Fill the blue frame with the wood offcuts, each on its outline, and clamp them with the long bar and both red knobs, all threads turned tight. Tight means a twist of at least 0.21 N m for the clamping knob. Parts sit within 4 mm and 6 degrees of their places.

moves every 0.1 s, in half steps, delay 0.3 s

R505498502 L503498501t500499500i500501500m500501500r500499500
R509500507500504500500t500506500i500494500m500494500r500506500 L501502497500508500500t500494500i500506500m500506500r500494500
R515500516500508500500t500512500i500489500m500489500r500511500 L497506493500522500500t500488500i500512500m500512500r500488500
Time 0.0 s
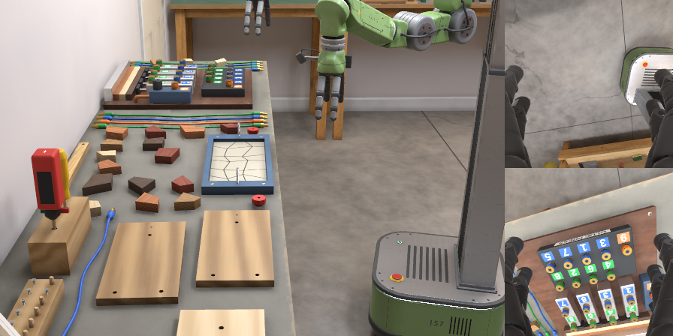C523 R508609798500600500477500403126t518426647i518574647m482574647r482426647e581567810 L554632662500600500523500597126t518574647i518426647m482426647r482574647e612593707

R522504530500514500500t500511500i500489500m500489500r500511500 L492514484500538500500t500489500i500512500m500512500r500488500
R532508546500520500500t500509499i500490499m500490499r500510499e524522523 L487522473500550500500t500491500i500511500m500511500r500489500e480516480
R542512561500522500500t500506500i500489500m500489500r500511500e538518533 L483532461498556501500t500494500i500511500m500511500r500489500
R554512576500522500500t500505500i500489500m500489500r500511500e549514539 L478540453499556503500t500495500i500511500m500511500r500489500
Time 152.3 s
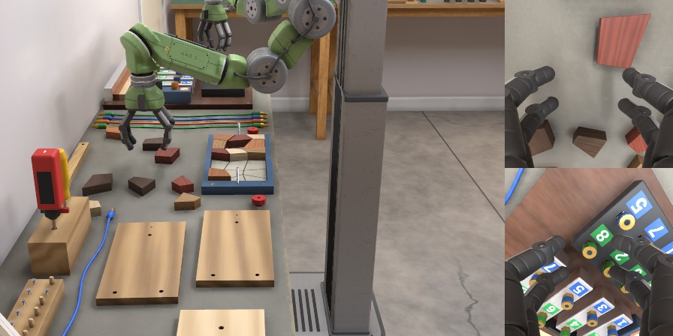C523 R470634835500600500576500435045t519469647i518530647m482530647r482470646e513588773 L435649640501600501600499497067t519541647i518458646m482458647r482542647e508605650

L443502423499496503500
L454500436
L464500451497496503500
L477500468
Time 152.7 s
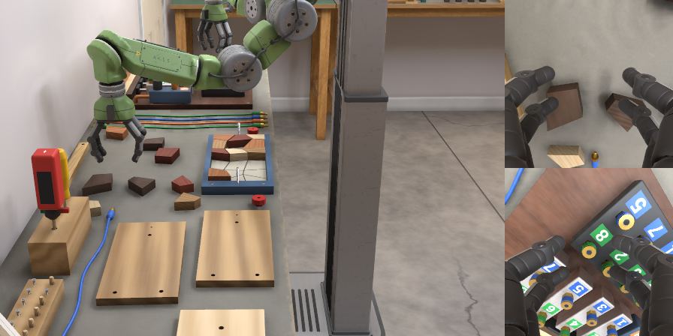C523 R470634834500600500576500435045t519469647i518530647m482530647r482470646e513588773 L421650622501600501600499500067t519541647i518458646m482458647r482542647e493601642

L488500479
L496500491
Le492516497
Le493518498
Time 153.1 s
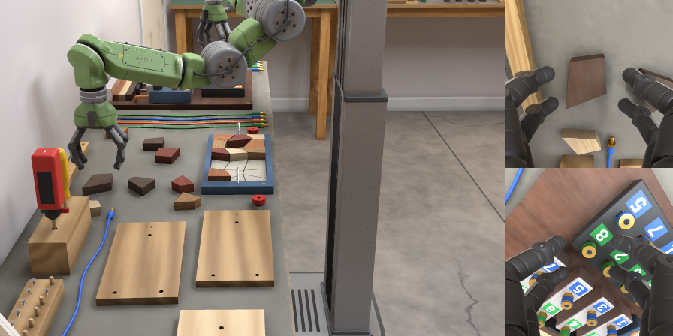C523 R470634834500600500576500435045t519469647i518530647m482530647r482470646e513588773 L415650613500600500600500501067t519541647i518458646m482458647r482542647e487598638

Le493514498
hold
L502500499
L502502499i500501500m500501500r500499500
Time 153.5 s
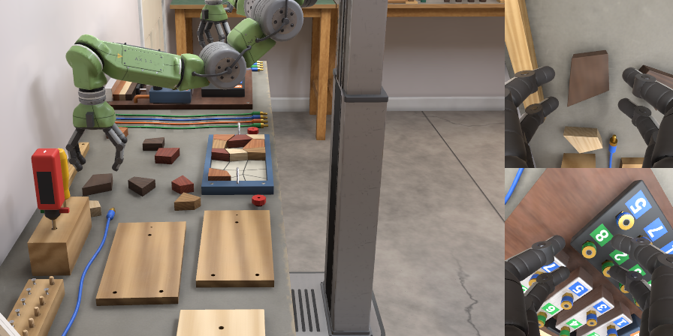C523 R470634834500600500576500435045t519469647i518530647m482530647r482470646e513588773 L414650613500600500600500501067t519541647i518458646m482458647r482542647e487598638

L503512501
L503526503
L503534501
L502536499
L502530499
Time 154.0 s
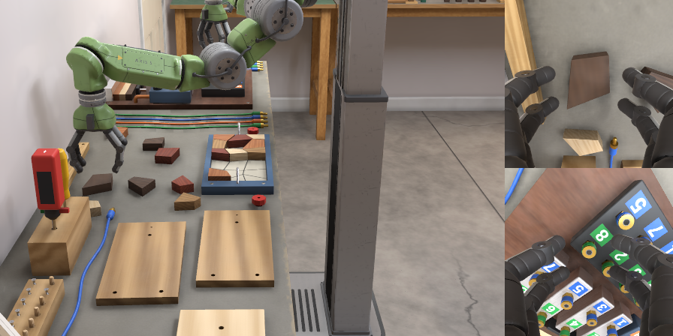C523 R470634834500600500576500435045t519469647i518530647m482530647r482470646e513588773 L415654613500600500600500501067t519541647i518458646m482459647r482541647e487599638

L503520501
L503510501
hold
hold
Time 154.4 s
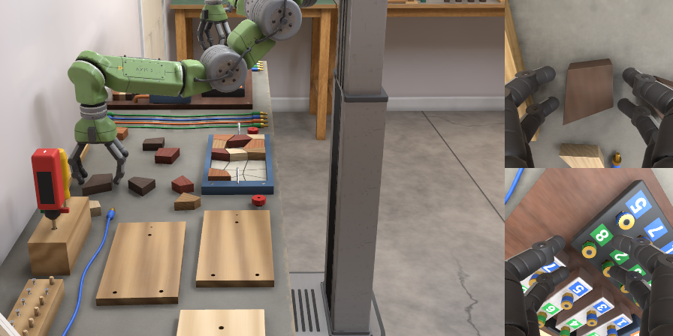C523 R470634834500600500576500435045t519469647i518530647m482530647r482470646e513588773 L414659614500600500600500501067t519541647i518458646m482459647r482541647e488600638

L502498499
hold
hold
L502498499
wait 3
Lt500494500i500506500m500505500r500494500
Lt500489500i500511500m500511500r500489500
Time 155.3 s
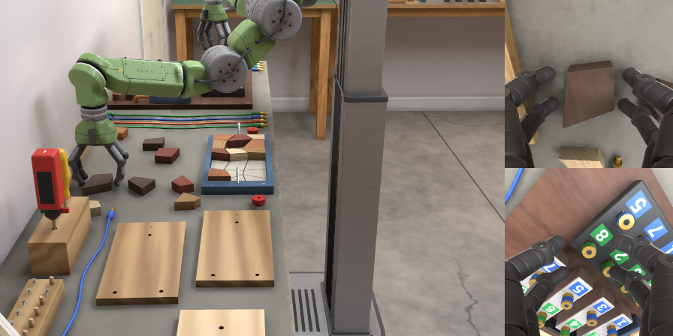C523 R470634834500600500576500435045t519469647i518530647m482530647r482470646e513588773 L414660614500600500600500501067t519541647i518458646m482459647r482541647e488601639

L502498499t500488500i500512500m500512500r500488500
Lt500498500i500502500m500503500r500497500
Lt500499499i500504499m500506498r500494498
Lt500498499i500504499m500508498r500492498
L502494499i500505499
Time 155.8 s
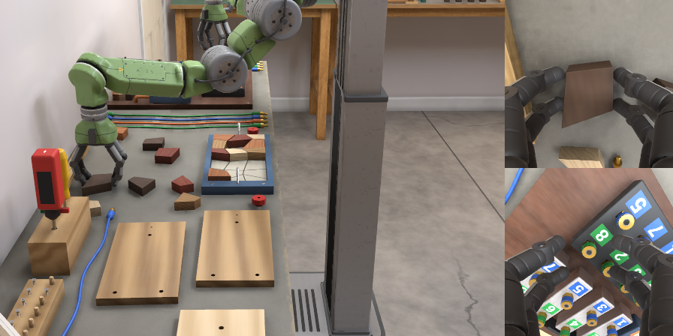C523 R470634834500600500576500435045t519469647i518530647m482530647r482470646e513588773 L414660614500600500600500501046t519531647i518469647m482465647r482534647e488601639

L502486499
L503476501
L503466501
L504460500500512500500
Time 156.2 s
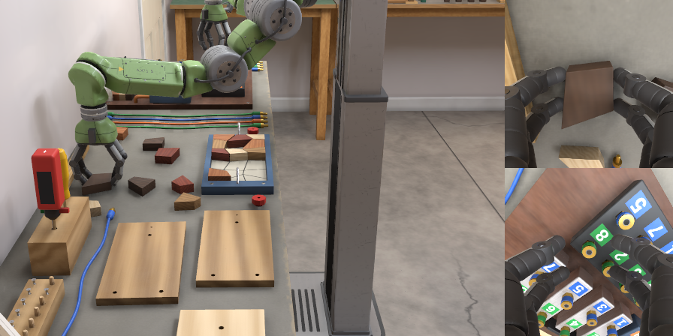C523 R470634834500600500576500435045t519469647i518530647m482530647r482470646e513588773 L415658614500600500600500502044t519530646i518470646m482466647r482534647e488600639

L507458506502530499500
L520464524503550501500
L540472549503568501500
L556484569501578502500
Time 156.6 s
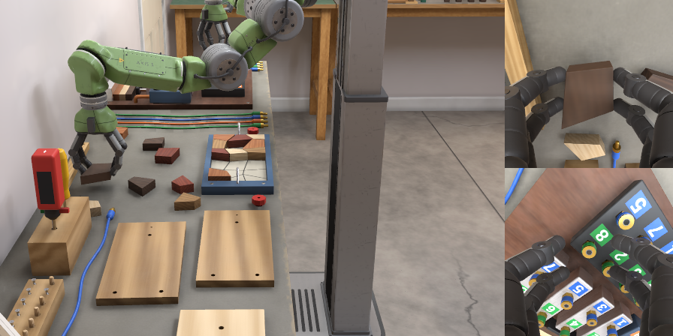C523 R470634834500600500576500435045t519469647i518530647m482530647r482470646e513588773 L415651614500600500600500491044t519530646i518470646m482466647r482534647e488599639

L561492575501582504500
L561498577501582504500
L561500577501582502500
L561502575501582502500
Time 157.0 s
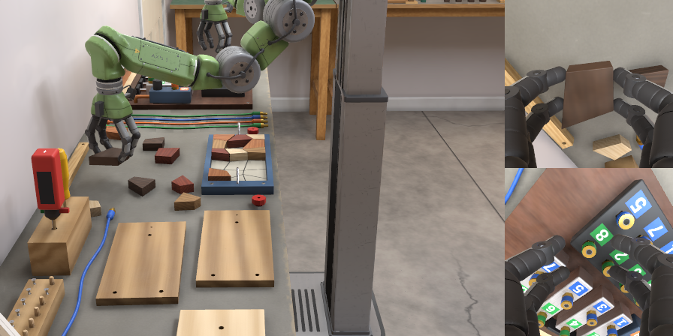C523 R470634834500600500576500435045t519469647i518530647m482530647r482470646e513588773 L427647630497600502575503434044t519530646i518470646m482466647r482534647e499604645

L562502573501582504500
L568502566501582504500
L578502558501580504500
L587502544500580504500
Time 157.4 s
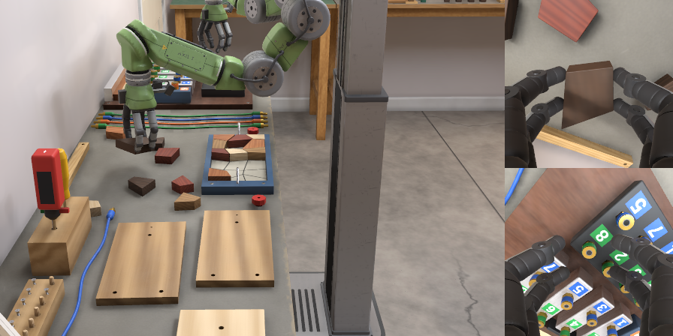C523 R470634834500600500576500435045t519469647i518530647m482530647r482470646e513588773 L440647646495600503523504403044t519530646i518470646m482466647r482534647e514608651

L595500530500582504500
L598500521500582504500
L597502514498582507500
L596504511498582507500
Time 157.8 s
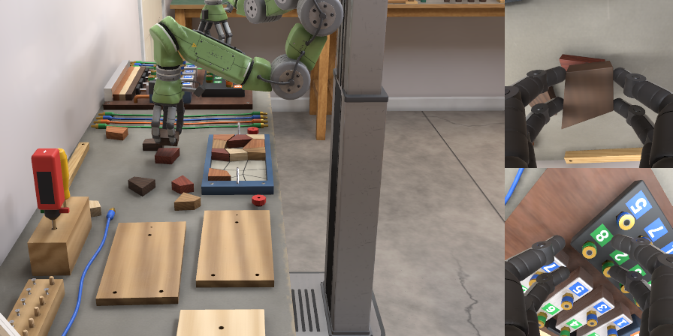C523 R470634835500600500576500435045t519469647i518530647m482530647r482470646e513588773 L456646654494600505471503404044t519530646i518470646m482466647r482534647e532610652

L596502511498580505500
L588500512496580506500
L576502509497582508500e588468496
L562504506497582508500e578462496
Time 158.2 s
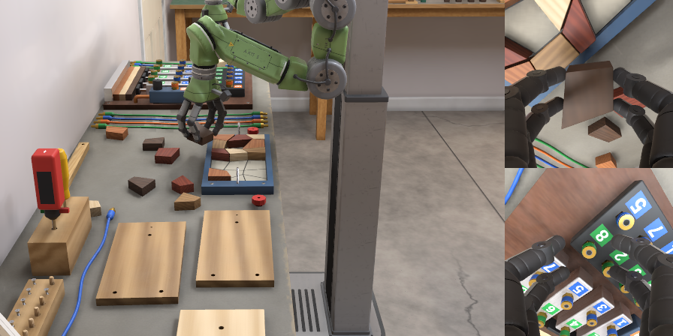C523 R470634834500600500576500435045t519469647i518530647m482530647r482470646e513588773 L476647657493599507421499439044t519530646i518470646m482466647r482534647e554608652

Re500500500 L549504505497582510500e563460497
L536504504497570508500
L522506502496552506500
L511506500498530505500
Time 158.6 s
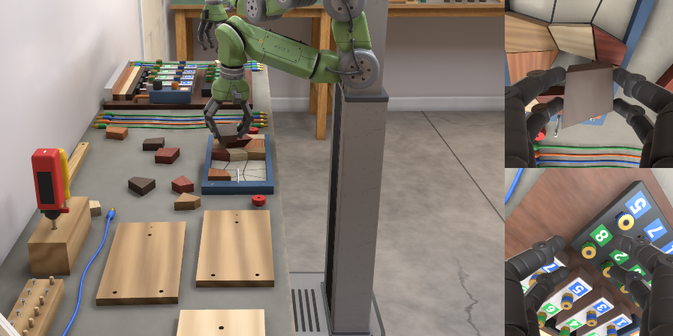C523 R470634834500600500576500435045t519469647i518530647m482530647r482470646e513588773 L490647659491599509400491495044t519530646i518470646m482466647r482534647e571601652

L504504499501512502500
L499500498
hold
L499500498500500500500
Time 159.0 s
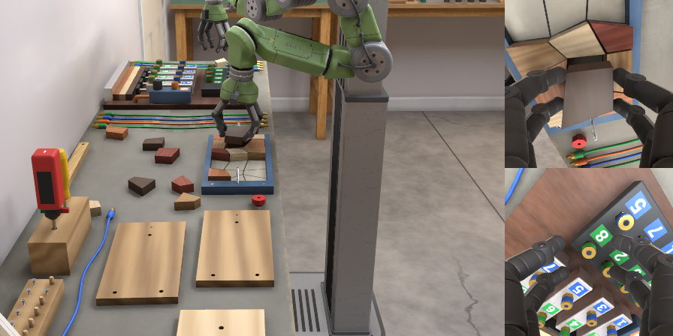C523 R470634834500600500576500435045t519469647i518530647m482530647r482470646e513588773 L493648659490599510403488521044t519530646i518470646m482466647r482534647e575598651

hold
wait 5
L501506497
L503512497501498502500
L501512497
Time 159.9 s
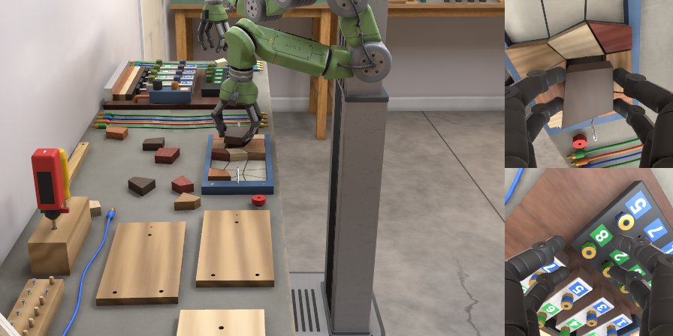C523 R470634835500600500576500435045t519469647i518530647m482530647r482470646e513588773 L493648659490599510403488521044t519530646i518470646m482466647r482534647e575599652

L502510499
L503506497
L502504495
L501504497497500497500
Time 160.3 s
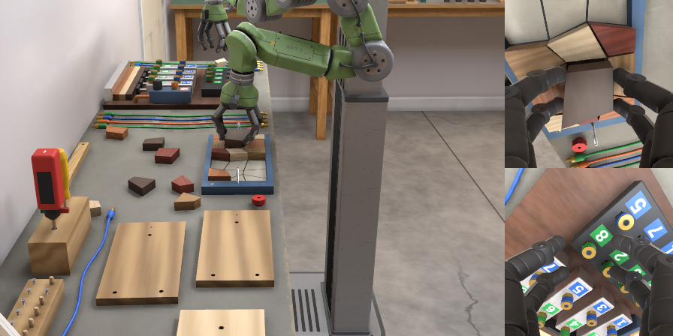C523 R470634835500600500576500435045t519469647i518530647m482530647r482470646e513588773 L493651659489599510403488520044t519530646i518470646m482466647r482534647e576598652

L500506500493500494500
L498506501490500491500
L496508501489500489500
L497510503490500491500
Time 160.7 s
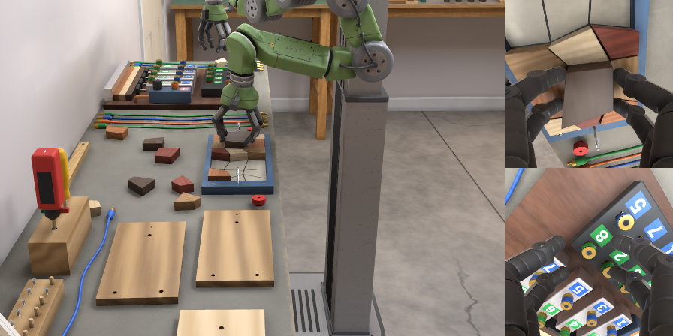C523 R470634835500600500576500435045t519469647i518530647m482530647r482470646e513588773 L494652659492599508403490520044t519530646i518470646m482466647r482534647e575599650

L497508503493500494500
hold
L500502500499500498500
hold
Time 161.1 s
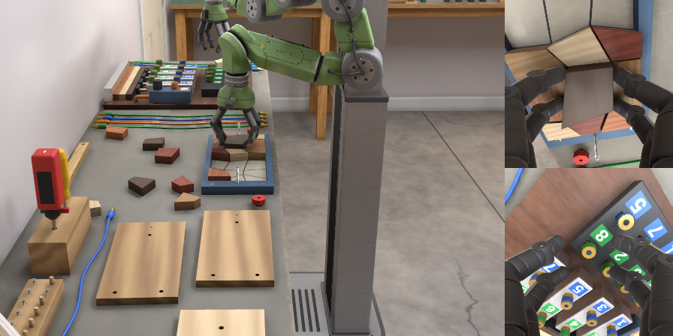C523 R470634834500600500576500435045t519469647i518530647m482530647r482470646e513588773 L493654659499600501402498521044t519530646i518470646m482466646r482534647e569602645

hold
Lt500499500i500502500m500505500r500494499
Li500501500m500502500r500498500
Lt500501500i500499500m500499500r500501500
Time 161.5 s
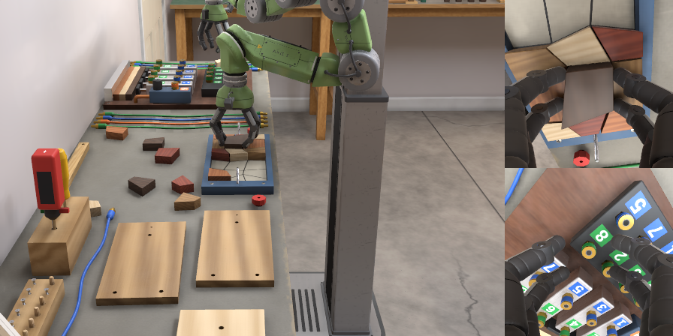C523 R470634834500600500576500435045t519469647i518530647m482530647r482470646e513588773 L493654659499600500402499521045t519531646i518470646m482465646r482535647e568602645

Li500499500m500499500r500501500
Lt500502500i500498500m500498500r500502500
Lt500503500i500497500m500497500r500503500
Lt500507500i500492500m500494500r500506500
Lt500507500i500490500m500491500r500506500
Li500489500m500491500
Li500491501m500493501
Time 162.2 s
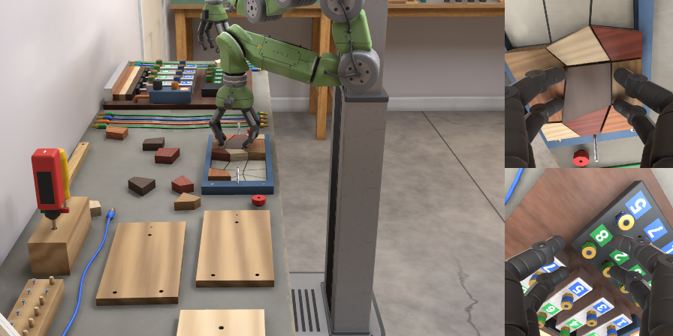C523 R470634835500600500576500435045t519469647i518530647m482530647r482470646e513588773 L493654660499600500402499521050t519533646i518468646m482464646r482537647e568602645

Lm500495501r500499500
L501494497
L501486497t500501500
L502472499i500502500m500502500
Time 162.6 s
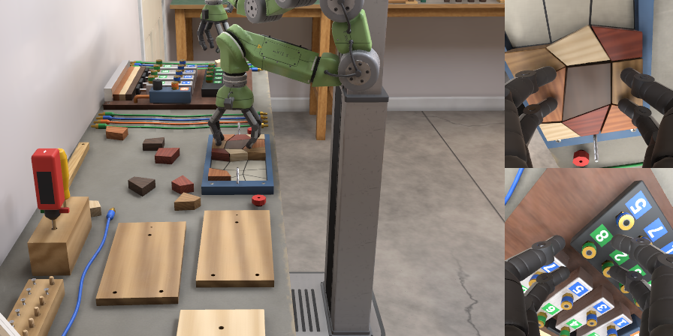C523 R470634835500600500576500435045t519469647i518530647m482530647r482470646e513588773 L493654660499600500402499521066t519539646i518457646m482456647r482542647e568602645

L499462498500496500500i500504500m500506500
L486474497500480500500
L470490494500460500500i500503500
L450496493500440500500
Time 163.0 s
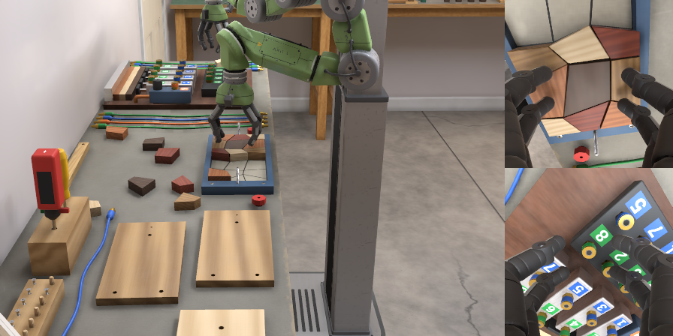C523 R470634834500600500576500435045t519469647i518530647m482530647r482470646e513588773 L493649659499600500402499520068t519540646i518456647m482455647r482541647e567602645

L434496489500426500500
L425496488501420502500
L425496488501420502500
L425496488500418500500
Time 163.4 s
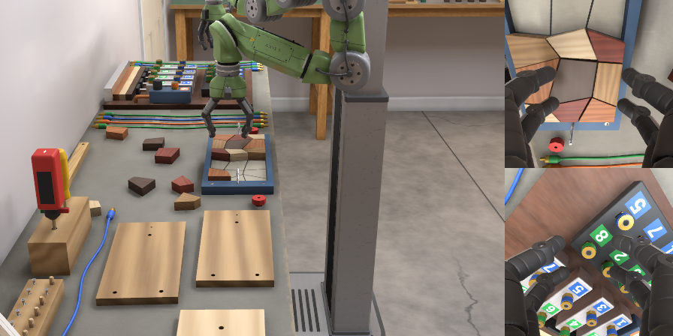C523 R470634835500600500576500435045t519469647i518530647m482530647r482470646e513588773 L485647658499600500401499486065t519540646i518459647m482459647r482541647e557604649

L427496487500418500500
L427494489501420502500
L427494487501420502500
L430494479499418503500
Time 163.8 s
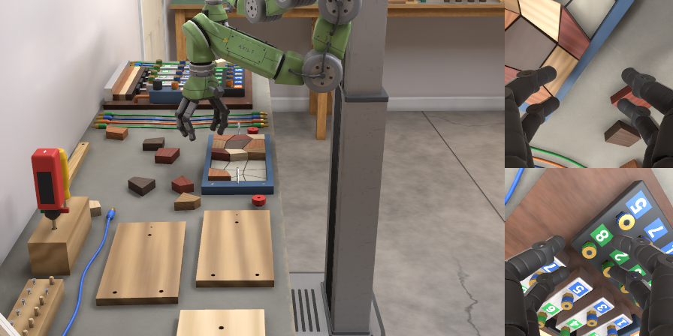C523 R470634835500600500576500435045t519469647i518530647m482530647r482470646e513588773 L466646656500600500433500426065t519540646i518459647m482459647r482541647e540604652

L436494467499418503500
L454494451501418502500
L471494436501418502500
L491494426501420502500
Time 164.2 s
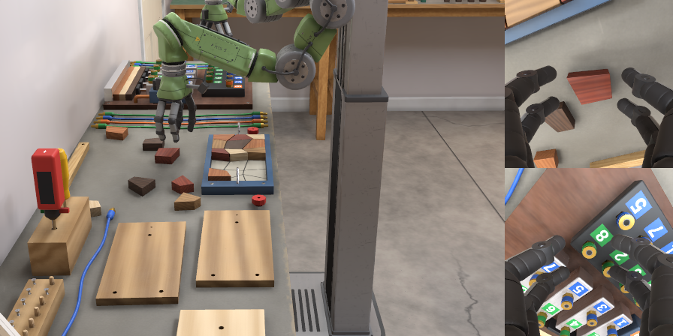C523 R470634835500600500576500435045t519469647i518530647m482530647r482470646e513588773 L452645652500600499480499402065t519540646i518459647m482459647r482541647e525602652

L506494425501420502500
L513496429500420500500
L512496436500420500500
L509496445500420500500
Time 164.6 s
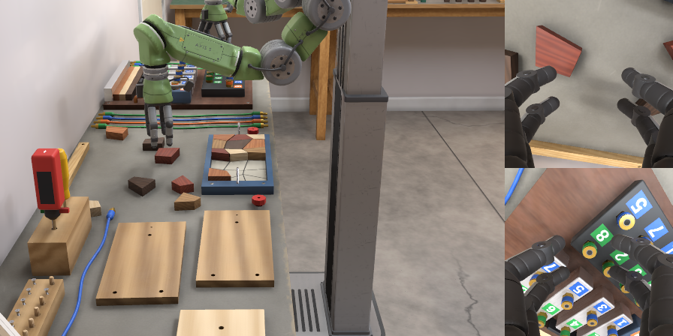C523 R470634834500600500576500435045t519469647i518530647m482530647r482470646e513588773 L447644636500600500547500412065t519540646i518459647m482459647r482541647e521599651

L509498456498422501500
L506498470498438501500
L504498481500460500500
L503498492500480500500
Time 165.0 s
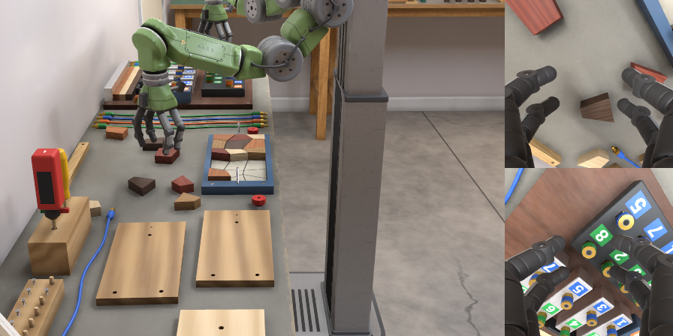C523 R470634834500600500576500435045t519469647i518530647m482530647r482470646e513588773 L449644625500600500585500448065t519540646i518459647m482459647r482541647e520597650

hold
hold
hold
hold
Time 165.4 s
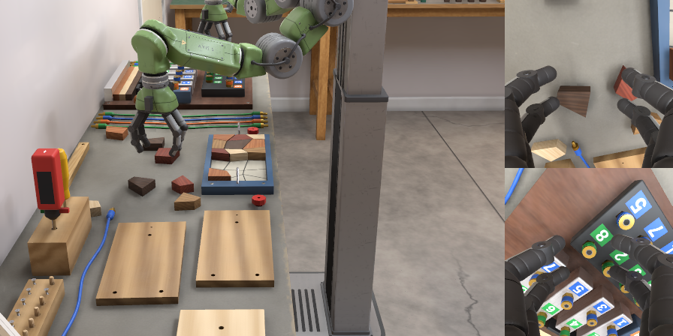C523 R470634834500600500576500435045t519469647i518530647m482530647r482470646e513588773 L449643622500600500596500472065t519540646i518459647m482459647r482541647e520596649

B500497500
B500489500
B500477500
B500466501
B500456501
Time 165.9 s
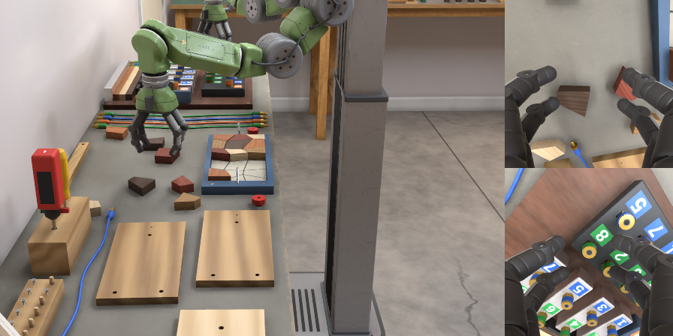C523 R470633835500600500576500435045t519469647i518530647m482530647r482470646e513588774 L449644623500600500596500472065t519540646i518459647m482459647r482541647e520596651

B500449500
B500445500
B500445501
B500448501
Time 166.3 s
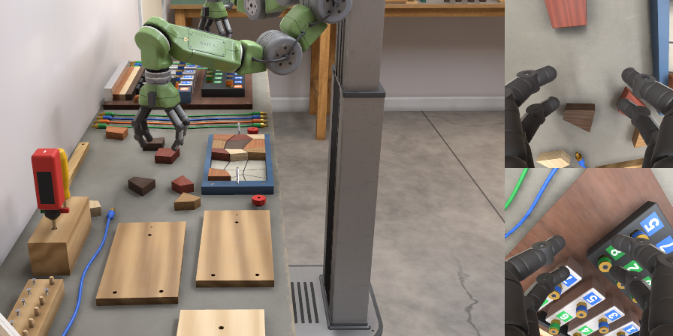C523 R470633850500600500577500436045t519469647i518530647m482530647r482470646e512588793 L449644638500600500596500472065t519540646i518459647m482459647r482541647e520596669

B500453500
B500461500
B500470500
B500482500
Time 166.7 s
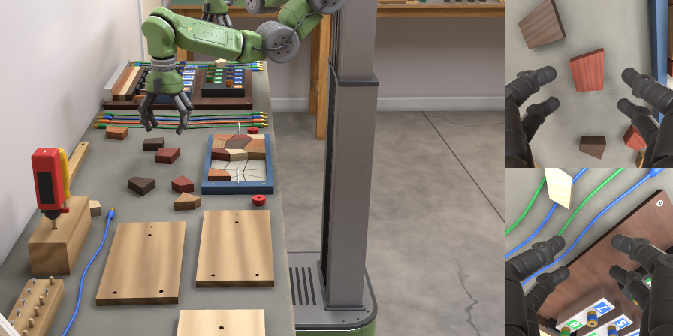C523 R469634875500600500577499436045t519469647i518530647m482530647r482470646e512588815 L449643663500600500596500472065t519540646i518459647m482459647r482541647e520596692

B500493500
hold
hold
hold
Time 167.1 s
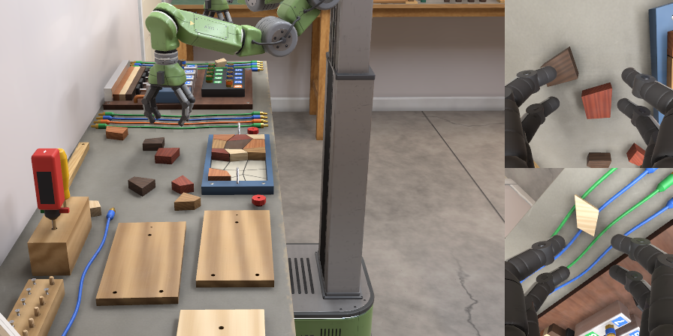C523 R469634887500600499577499436045t519469647i518530647m482530647r482470646e512588824 L449643674500600499596500472065t519540646i518459647m482459647r482541647e519596701

hold
hold
hold
hold
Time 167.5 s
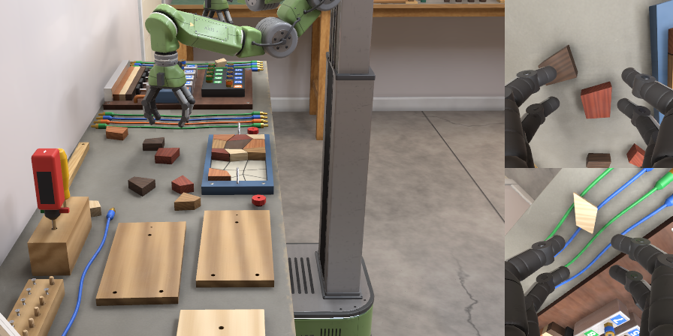C523 R469633885500600500577500436045t519469647i518530647m482530647r482470646e512588824 L449644672500600500596500472065t519540646i518459647m482459647r482541647e520596700

hold
hold
R503506497i500501500m500501500r500499500
R502520499
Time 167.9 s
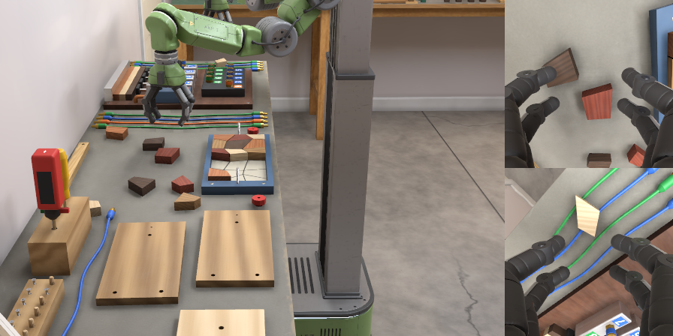C523 R469634886500600500577500436045t519469647i518530647m482530647r482470646e512588824 L449643673500600500596500472065t519540646i518459647m482459647r482541647e520596700

R503536503
R503546503
R505550502501502502500
R504548500
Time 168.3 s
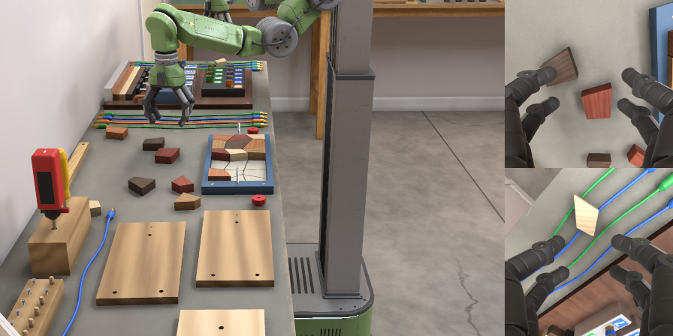C523 R469637885500600500577500436046t519469647i518531647m482531647r482469646e512590824 L449643673500600500596500472065t519540646i518459647m482459647r482541647e520596700

R504536499
R504520499
R502508499
hold
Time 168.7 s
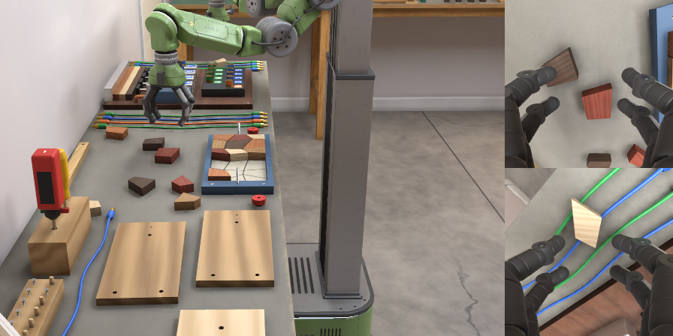C523 R470648886500600500576500435046t519469647i518531647m482531647r482469646e513595823 L449643673500600500596500472065t519540646i518459647m482459647r482541647e520596700

hold
hold
hold
hold
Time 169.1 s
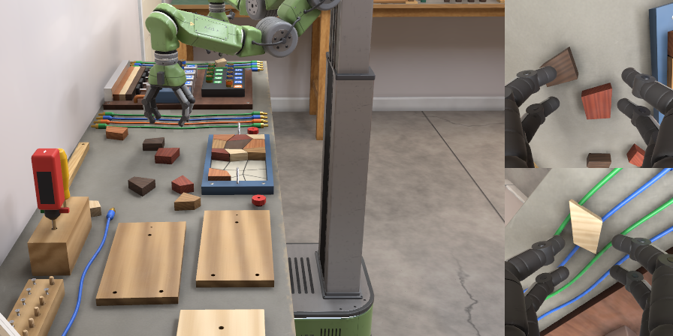C523 R470650886500600500576500435046t519469647i518531647m482531647r482469646e513595823 L449643673500600500596500472065t519540646i518459647m482459647r482541647e520596700

R503498497
hold
R504498499
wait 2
R500512500
R499528503
R500536504
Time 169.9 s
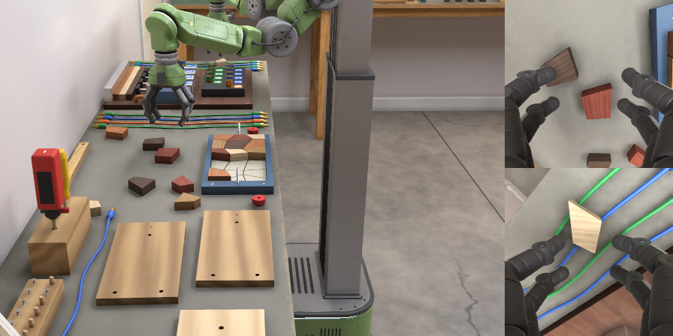C523 R470650886500600500576500435046t519469647i518531647m482531647r482469646e513595822 L449643673500600500596500472065t519540646i518459647m482459647r482541647e520596700

R501538502
R502530499
R502520499
R502508499
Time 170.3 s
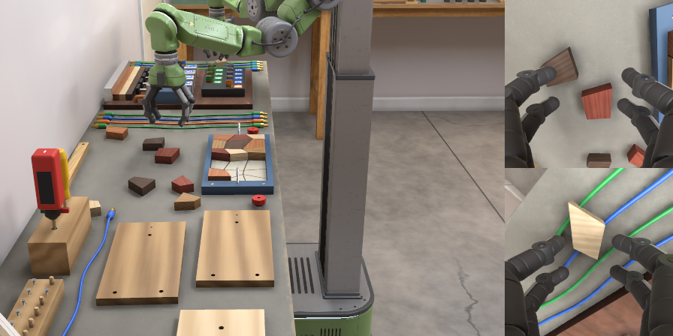C523 R470657887500600500576500435046t519469647i518531647m482531647r482469646e513597823 L449643673500600500596500472065t519540646i518459647m482459647r482541647e520596700

hold
hold
Rt500504500i500497500m500497500r500502500
R502500499t500506500i500494500m500495500r500505500
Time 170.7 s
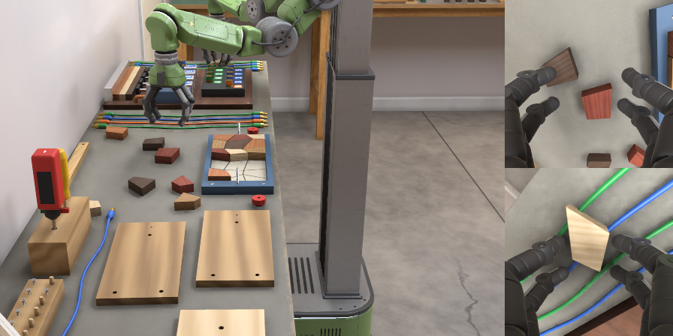C523 R470660886500600500576500435046t519469647i518531647m482531647r482469646e513598823 L449643673500600500596500472065t519540646i518459647m482459647r482541647e520596700

Rt500506500m500495500
Rt500506500i500494500m500495500r500505500
Ri500496500m500495500r500504500
Rt500503499i500496499
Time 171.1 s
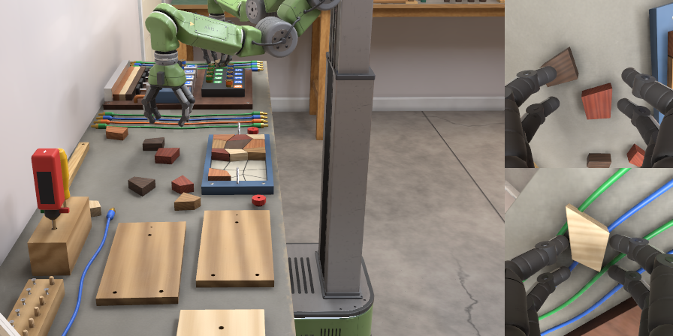C523 R469660886500600500576500435036t519474647i518527647m482527647r482473646e513598823 L449643673500600500596500472065t519540646i518459647m482459647r482541647e520596700

Rt500506498i500490497m500493498r500507498
hold
R502496499t500508498i500489497m500494498r500507498
R502490499
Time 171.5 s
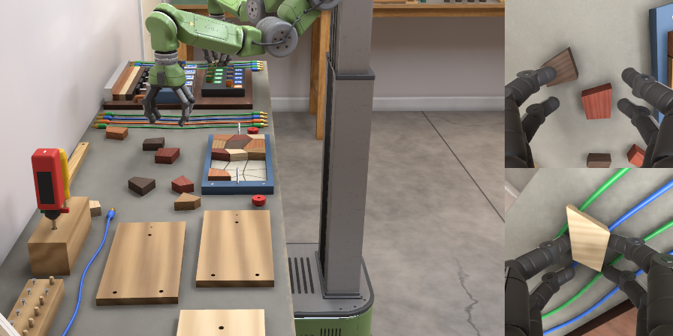C523 R470660886500600500576500435033t519476647i518525647m482522646r482477646e513598823 L449643673500600500596500472065t519540646i518459647m482459647r482541647e520596700

R502482499r500502500
R502472499i500490498m500499500
R501462497t499507498i500491498r500499501
R500454494500512500500t499506498i500493498m500501500r500498500
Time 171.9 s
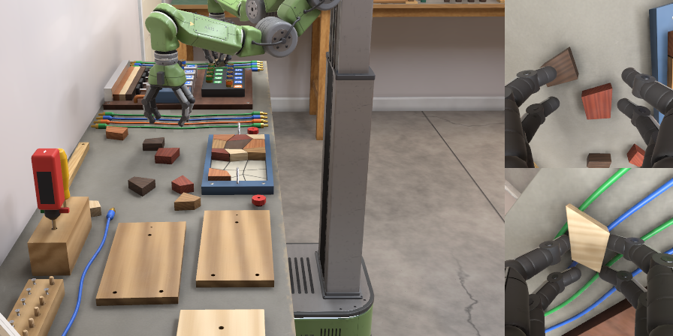C523 R469657887500600500576500435032t519476647i518524647m482518645r482484644e513598823 L449643673500600500596500472065t519540646i518459647m482459647r482541647e520596700

R496450484500524500500r500497501
R485446454499536498500t500505499i500494499m500502501r500496501
R475442424499546498500t500506499i500493499m500499500r500499501
R470444409500550500500t500507498i500490498m500496499r500502499
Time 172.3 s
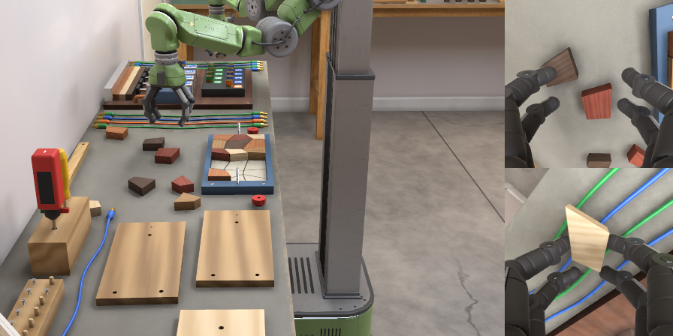C523 R469648884500600500568500426032t518476647i518525647m482520645r482482645e513596822 L449643673500600500596500472065t519540646i518459647m482459647r482541647e520596700

R468448403500550500500i500490497m500496499
R466456399498550501500t500506499i500492498m500499500r500500499
R464464398498550501500t500505499i500494499m500502501r500498501e510488470
R463474396497550499500r500497501
